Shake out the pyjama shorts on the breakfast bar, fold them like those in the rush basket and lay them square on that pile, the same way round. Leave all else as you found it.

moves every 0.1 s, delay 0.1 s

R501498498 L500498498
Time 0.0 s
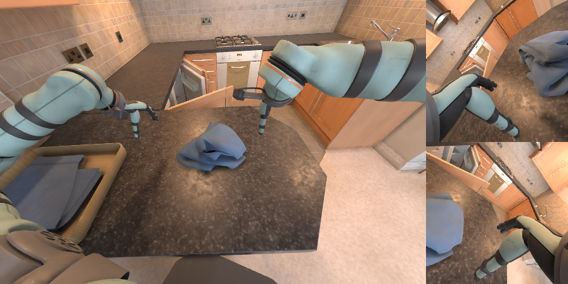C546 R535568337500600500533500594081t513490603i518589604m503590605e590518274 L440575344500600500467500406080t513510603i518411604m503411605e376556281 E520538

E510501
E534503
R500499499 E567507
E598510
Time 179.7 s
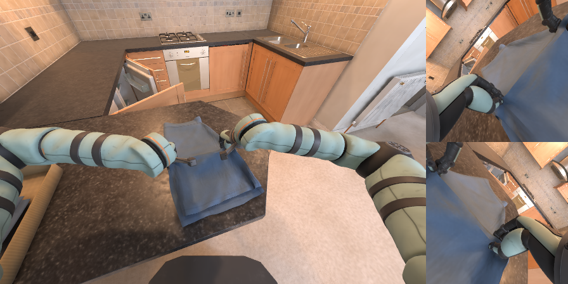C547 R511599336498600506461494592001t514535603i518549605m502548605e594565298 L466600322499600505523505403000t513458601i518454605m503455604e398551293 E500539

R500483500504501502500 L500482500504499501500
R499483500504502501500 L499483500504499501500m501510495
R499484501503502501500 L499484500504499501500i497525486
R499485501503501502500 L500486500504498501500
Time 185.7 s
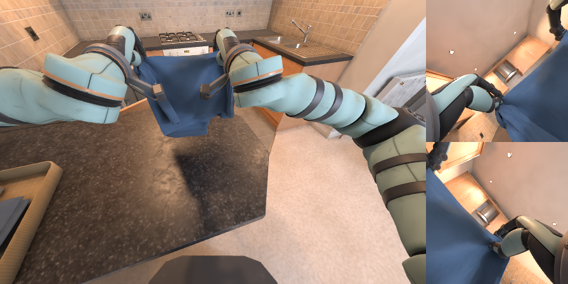C547 R503530354482556581487417554001t514536602i518550606m505549606e585548303 L458528344491556582506583444000t512458602i519455605m502456604e389531283 E500539

hold
hold
hold
hold
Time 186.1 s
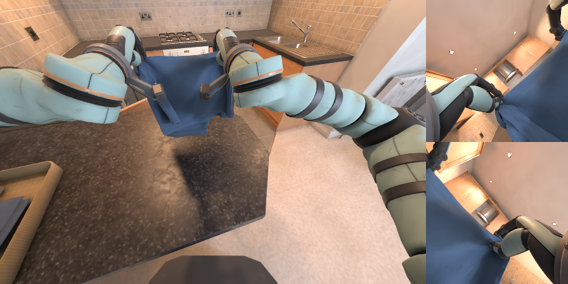C547 R503530354482556581487417554001t514536602i518550606m505549606e585548303 L458528344491556582506583444000t512458602i519455605m502456604e389531283 E500539

hold
hold
hold
hold
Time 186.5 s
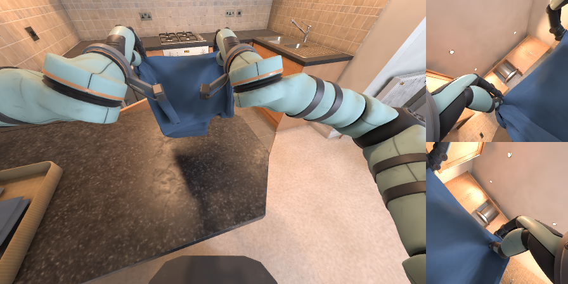C547 R503530354482556581487417554001t514536602i518550606m505549606e585548303 L458528344491556582506583444000t512458602i519455605m502456604e389531283 E500539

hold
hold
R500498488498501500500 L499498490498501500500
R498498477497501499500 L498498483497502500500
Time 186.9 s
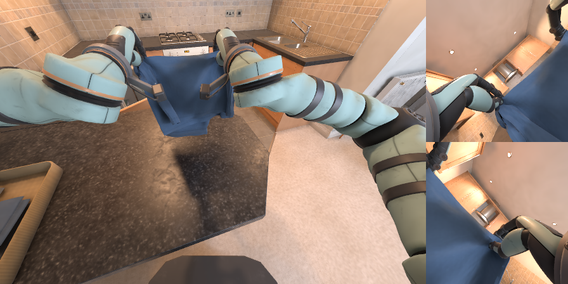C547 R503530354482556581487417555001t514536602i518550606m505549606e585548303 L457528343491557582506582444000t512458602i519455605m502456604e389530282 E500539

R497498473497501499500e492498502 L497499480496502500500
R497498475496502499500 L497499481496501500500
R497499476496502499500 L498499483496502500500
R498500478496502500500 L498501485496502500500
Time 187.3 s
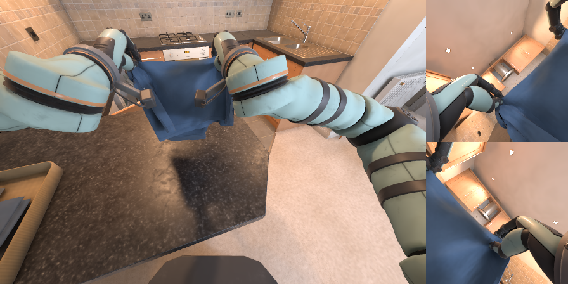C547 R502531344484561577487421560001t514536602i518550606m505549606e580548305 L456529336493561579504579439000t512458602i519455605m502456604e386528278 E500539

R498500480496502500500 L497501487496502500500
R498500481496503499500 L500501487495503500500e495507497
R498501482496503499500e485499503 L505500486495504501500e506537522
R498502483495502499500e488499503 L500501488495502500500e517571538
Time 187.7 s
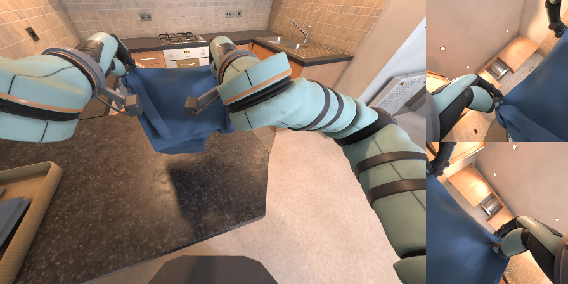C547 R500532335487566574489425565001t513536602i518550606m505549606e574549307 L456529330496566575501575434000t512458602i519456605m502456604e385534279 E500539

R499503486495502499500e489497502 L495503492495501499500e531582540
R499503488495503499500e491493501 L493505495495501499500e540576533
R499503489494503500500e494488501 L495506495495501500500e527546517
R499503490494502500500e499486500 L498505494495502501500
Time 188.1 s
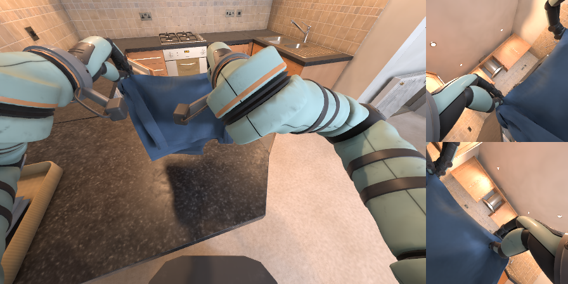C547 R500534329491572569490430571001t513536602i518550606m505549606e570546307 L454532327500572569500569428000t512458602i519456605m502456605e397562291 E500539

R500503492495502499500e501486499 L500505495495502500500
R500504497496502499500e502489499 L500506498495501500500e494501495
R500509504496501499500e505497499 L500510504496501500500e493504494
R501513510496500500500e507503499 L501513511497500500500e496511495
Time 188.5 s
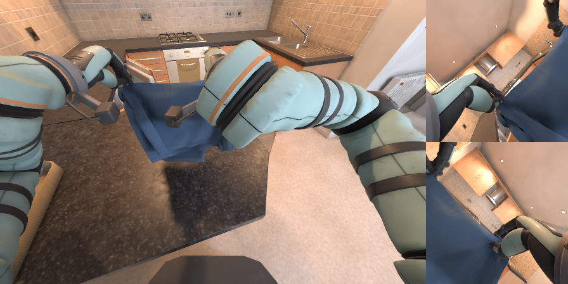C547 R499537328494577564492436576001t513536603i518550606m505549606e571541307 L453536326502577564498564423000t512458602i519456605m502456605e394563289 E500539

R501517515497500500500e508509499 L501516516497500500500e502520497
R501518518497500500500e506515500 L501517518497500501500
R501519519497500500500 L501518519497500501500
R501518519497500500500 L500518519497500500500
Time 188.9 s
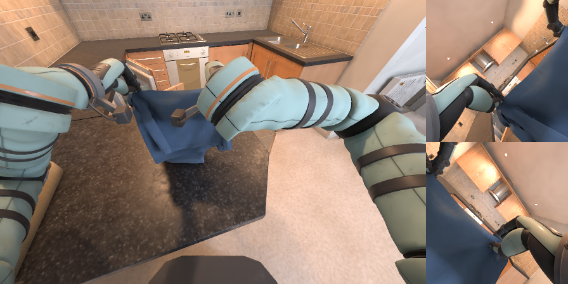C547 R499544334494580560491440579001t513536603i518550606m505549606e573544307 L453543333502580560498560420000t512458602i519456605m502456605e395570288 E500539

R500517518497500500500 L500518518497500500500
R500517517497500500500e502518499 L500517517497500500500e510522497
R501516518497500500500e502517499 L500516518497500501500e510520497
R501516519497500500500 L501517519497500501500e506514497
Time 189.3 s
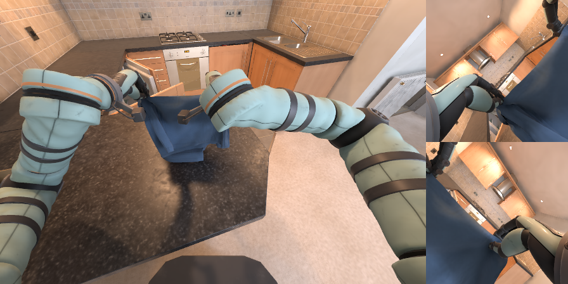C547 R499554344495583555491444583001t513536603i518550606m505549606e575553306 L453553343502583555498555417000t512458602i519456605m502455605e400581287 E500539

R501517519497500500500 L501517519497500500500
R500517519497500500500 L500516519497500500500
R500516519497500500500 L499516519497500500500
R500516519496500500500 L500517519497500500500
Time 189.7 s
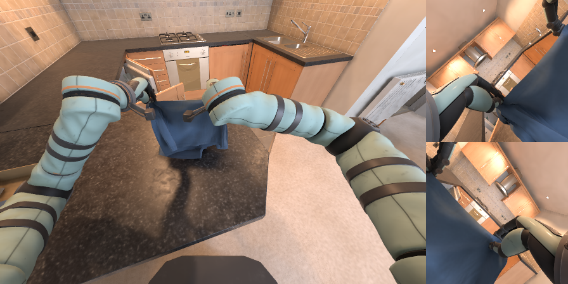C547 R499563354495586551491449585001t513536603i518550606m505549606e575557306 L452561352501586551498551414000t512457602i519455605m502455605e401584285 E500539

R500516519496500500500 L500516519496500500500
R501516519497500500500 L500516519496500500500
R501516519497500500500 L500515519497500501500
R501516519497500500500 L500515519497500501500
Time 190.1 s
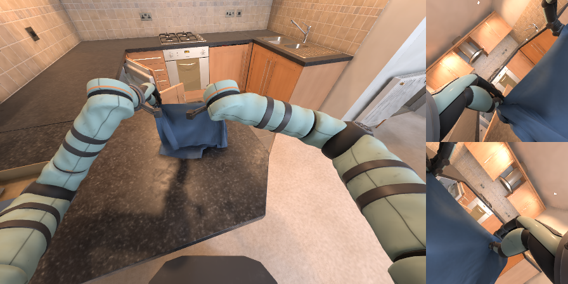C547 R498570361496588546491453588001t513536603i518550606m505549606e574559306 L452569360502589546498546411000t512457602i519455605m502455605e402586286 E500539

R500515518497500500500 L500515518497500500500
R500515518497500500500 L500515518497500500500
R501514518496500500500 L500514518496500500500
R501514518496500500500e492499502 L500514518496500500500
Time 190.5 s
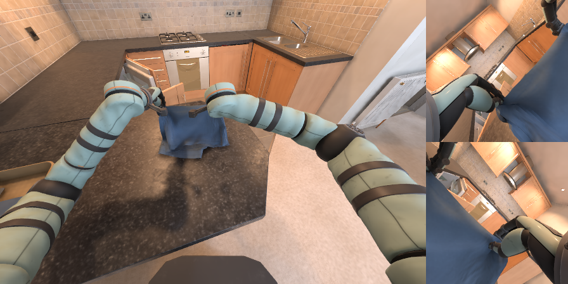C547 R498579371496591541491459591001t513536603i518550606m505549606e571561306 L451577370501591540498541409000t512457602i519455606m502455605e405586287 E500539

R500513518496500500500 L500513517497500500500
R500512517496500500500 L500512517497500500500
R501512516497500500500 L500512517496500501500
R501512516497500500500 L500512516496500501500
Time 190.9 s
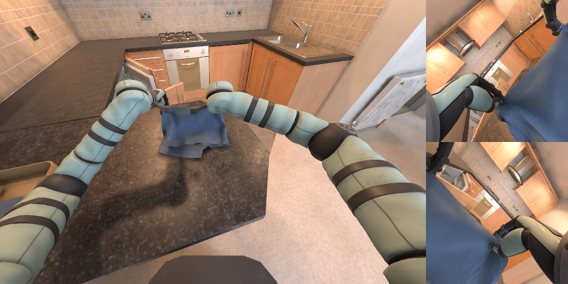C547 R498585379497594535490465593001t513536603i518550606m505549606e567561306 L451584378501594535498535406000t512457602i519455606m502455605e408585290 E500539

R501512516497500500500 L501511515497500500500
R500511514497500500500 L500511514497500500500
R500510513497500499500 L500510513497500500500
R501510512497500499500 L500510512497500500500
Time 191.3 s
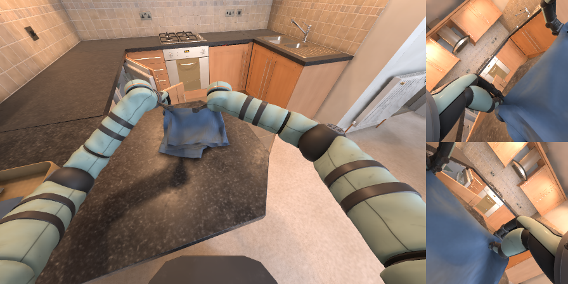C547 R497591387497595530490470595001t513536603i518550606m505549606e561561307 L451590385501596529498529404000t512457602i519455606m502455605e412583293 E500539

R501510510497500500500 L500510511497500500500
R501509510497500500500 L500509510498500501500
R501509509498500500500 L501510509498500501500
R500509508498500500500 L501510508497500500500
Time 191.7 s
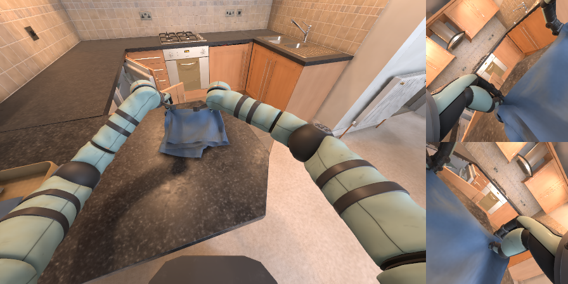C547 R497597392498597525490475596001t513536603i518550606m505549606e555561307 L451595390501597525497525403000t512457602i519455606m502455605e415582295 E500539

R501509507497500500500 L500510507497500500500
R501508506497500500500 L500510507498500500500
R500508506498500500500 L501510506498500500500
R501508505498500500500 L501510505497500501500
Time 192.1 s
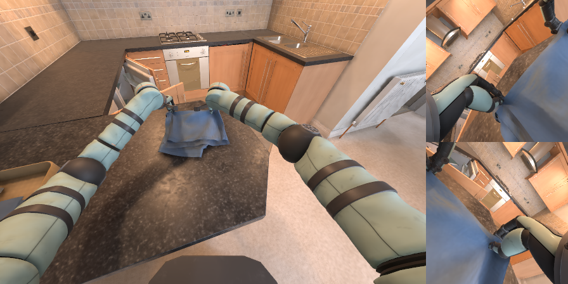C547 R497601396498598521490479597001t514536603i518550606m505549606e547561306 L451601394501598521498521402000t512457601i519455606m502455605e419581297 E500539

R501508504498500500500 L500510505
R501507503498501499500 L500510504498500500500
R502503500 L501505501
R502499497500500500500
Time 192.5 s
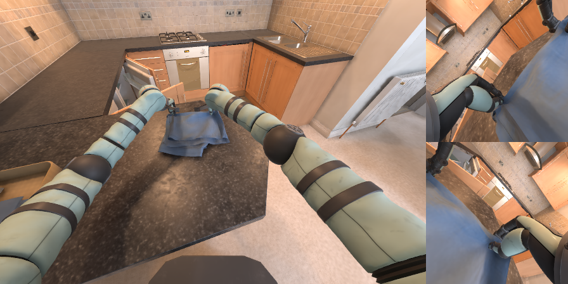C547 R497606399499598517490483598001t514536603i518549606m505549606e537560304 L450606396501599517497517402000t512457601i519455606m502455605e421580298 E500539

R502498497 L501498499
hold
hold
hold
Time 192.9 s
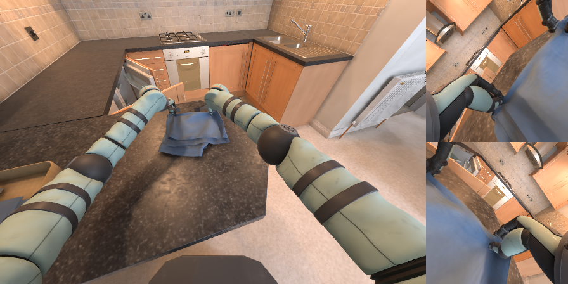C547 R497606399498598517490482598001t514536603i518550606m505549606e537560304 L450606396501598517497517402000t512457601i519455606m502455605e422580298 E500539

R502498496
hold
hold
hold
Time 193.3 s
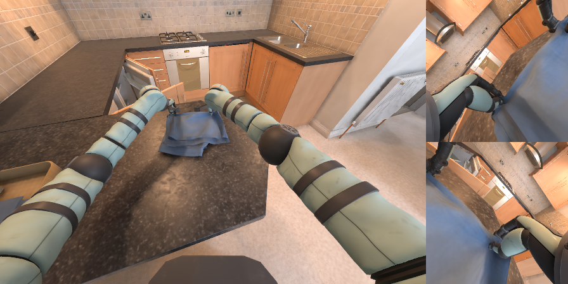C547 R497606399498598517490482598001t514536603i518550606m505549606e538560304 L450606396501598517497517402000t512457601i519455606m502455605e422580298 E500539

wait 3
L502499499499500500500t506473482
L501499499499499500500t505478487i497521489m502509495
L501499499499499500500t502497497i498507496m501500498
L501499499498499501500t501508502i499500499m501499500
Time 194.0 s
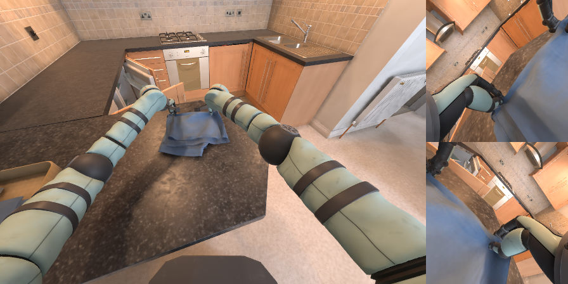C547 R497606399498598518490482598001t514536603i518550606m505549606e538560304 L451606397501599516498516401000t512457602i519455606m502455605e422579298 E500539

L500499499498498501500t501517503i500492500m501493501
L500499499498498500500t502515504i499496500m501497501
L501499499498498500500t502521503i499491499m502492500
L501498499498498500500t501513502i499497500m501498500
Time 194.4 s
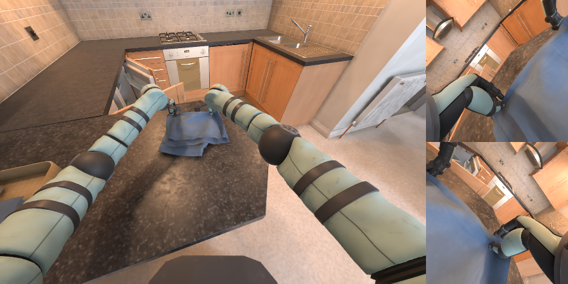C547 R497606399498598517490482598001t514536603i518549606m505549606e538560304 L450606397500599514500514401005t512468604i518450605m503450605e424578299 E500539

L500498499498498500500t501516500i500493500m500493500
L500498499498498500500t500510500i500498501m500498500
L500498499497497500500t500513498i500493500m500493500
L500498499497497500500t499508499i500498500m500497500
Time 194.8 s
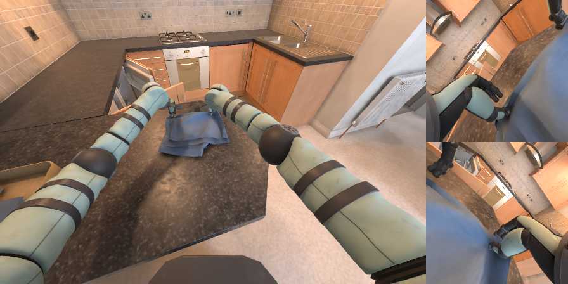C547 R497606399498598517490482598001t514536603i518549606m505549606e538560304 L450606397500600510504510401026t514483605i518444606m504444605e426576301 E500539

L500498499498498500500t499511499i500493500m500492500
L501498499498498500500t499509499i500494500
L500498499497498500500t499513499i500489500m500489500
L500497500497498500500t499508499i500494500m500494500
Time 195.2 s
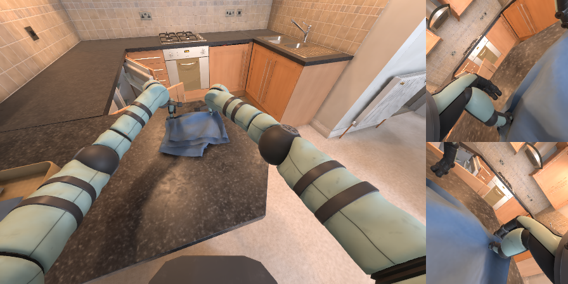C547 R497606399498598517490482598001t514536603i518549606m505549606e538560304 L450606397500600505508505400043t514493603i518437605m504437605e428574302 E500539

L500497500498497500500t499511499i500491500m500491500
L500497499498498500500
L500498499498498500500t499508500i500493500m500493500
L500498499498498500500t499506500i500495500m500495500
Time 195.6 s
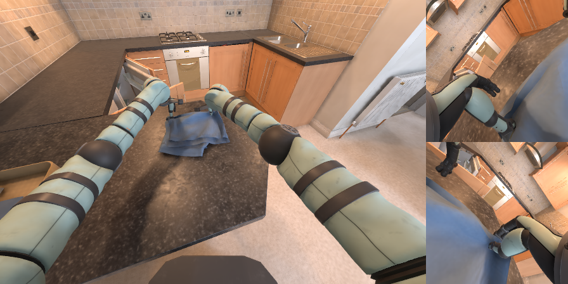C547 R497606399498598517490482598001t514536603i518549606m505549606e538560304 L449606398500600501511501401063t513503603i518427606m504427605e431571303 E500539

L500497499t499505500i500495500m500495500
L500497498499499500500i500495500m500495500
L501497498499498500500t500503500i500495500m500495500
L501497498499498500500t500501501
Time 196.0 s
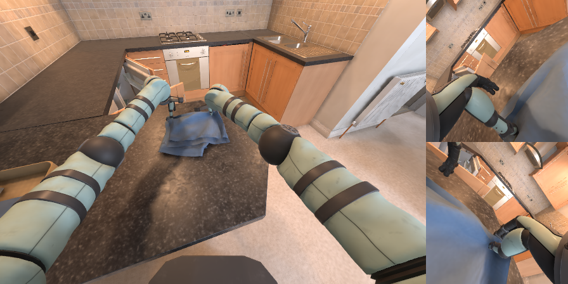C547 R497606399498598517490482598001t514536603i518549606m505549606e538560304 L449606398500600499514499401073t512507603i518421606m503421605e433569304 E500539

Lt500499501
Lt500497501
Lt501496501
L500498498t501497500
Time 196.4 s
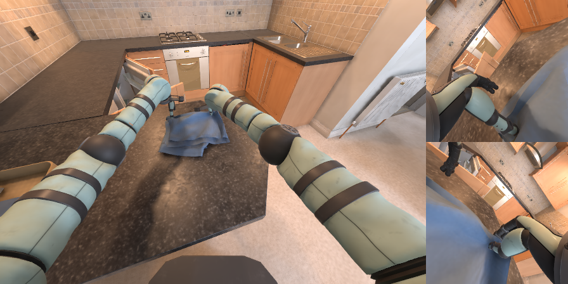C547 R497606399498598517490482598001t514536603i518549606m505549606e538560304 L449605398500600498515498401074t512506604i518418606m503419605e433568304 E500539

Lt500497500
hold
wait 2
L501498496
hold
